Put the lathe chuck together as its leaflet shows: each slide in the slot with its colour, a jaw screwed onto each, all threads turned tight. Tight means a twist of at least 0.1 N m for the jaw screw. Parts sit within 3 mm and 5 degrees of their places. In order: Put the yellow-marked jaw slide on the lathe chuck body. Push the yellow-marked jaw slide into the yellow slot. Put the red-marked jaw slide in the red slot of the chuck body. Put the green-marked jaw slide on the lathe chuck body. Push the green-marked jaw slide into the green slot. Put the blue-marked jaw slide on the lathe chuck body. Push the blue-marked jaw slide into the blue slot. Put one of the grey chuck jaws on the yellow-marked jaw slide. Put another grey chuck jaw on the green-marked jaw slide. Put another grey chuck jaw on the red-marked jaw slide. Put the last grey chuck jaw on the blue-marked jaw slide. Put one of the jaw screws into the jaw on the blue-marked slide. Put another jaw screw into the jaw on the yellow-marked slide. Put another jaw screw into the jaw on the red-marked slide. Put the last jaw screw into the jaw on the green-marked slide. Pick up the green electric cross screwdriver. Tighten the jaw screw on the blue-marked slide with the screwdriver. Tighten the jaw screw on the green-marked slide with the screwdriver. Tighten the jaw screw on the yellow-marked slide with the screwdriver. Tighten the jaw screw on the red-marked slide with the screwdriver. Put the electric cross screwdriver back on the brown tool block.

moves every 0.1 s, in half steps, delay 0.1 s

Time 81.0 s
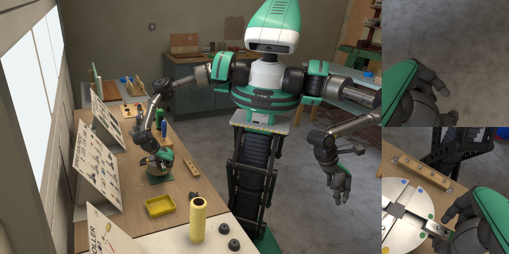C527 R477683503491599513594504534013t515527624i515566625m506544571r490541565l478540558e471611562 L627649416499588453419472449013t515473624i515434625m507456574r490460566l478461560e676586464

R495498465m500500502l501499501
R483500475m500500502l500499501
R477500492
R483500507
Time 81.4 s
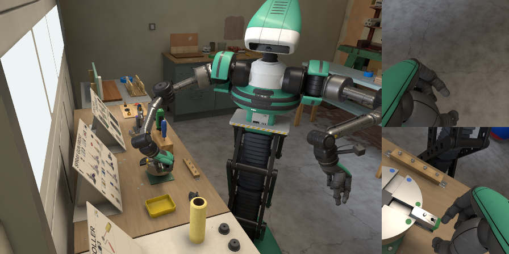C527 R476683496492599513594503535013t515527624i515566625m506544573r490540566l479539559e473613556 L627649415499588453419472449013t515473624i515434625m507456574r490460566l478461560e676586464

R490498516
R493498519
R493500521
R493500519
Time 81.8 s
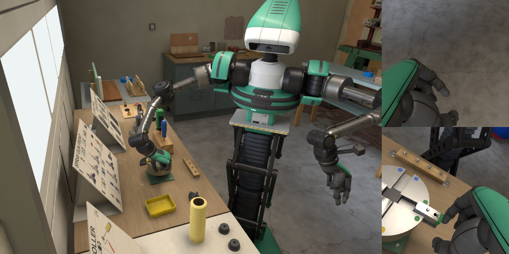C527 R473683499491599513594504535013t515527624i515567625m506544574r490540566l478539560e472612557 L627649415499588453419472449013t515473624i515434625m507456574r490460566l478461560e676586464

R493500519
R492498518
R492500518
R492500518
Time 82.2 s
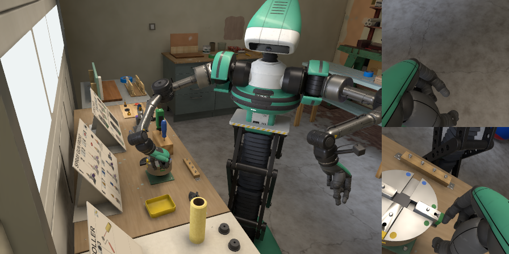C527 R472683502491599513594504534013t515527624i515567625m506544574r490540566l478539560e471611561 L627649415499588453419472449013t515473624i515434625m507456574r490460566l478461560e676586464

R495500515i500499500
hold
hold
hold
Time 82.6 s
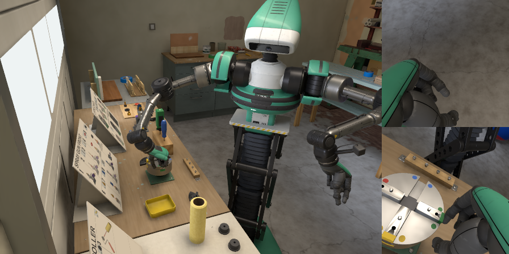C527 R471683505491599513594504535013t515527624i515567625m506544574r490540566l478539560e471611563 L627649415499588453419472449013t515473624i515434625m507456574r490460566l478461560e676586464

hold
R503478491t499497500i500502500
R505458485i500503500
R490450516502496501500t500498500
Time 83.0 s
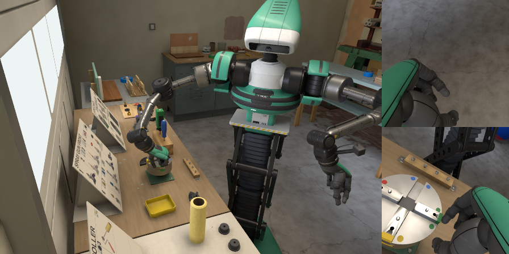C527 R471680504491599513594504534015t515526624i515568625m506544574r490540566l478539560e471610562 L627649415499588453419472449013t515473624i515434625m507456574r490460566l478461560e676586464

R470456562506494502500t500499500
R454464596506492500500
R446470613506492500500
R444476618506492500500
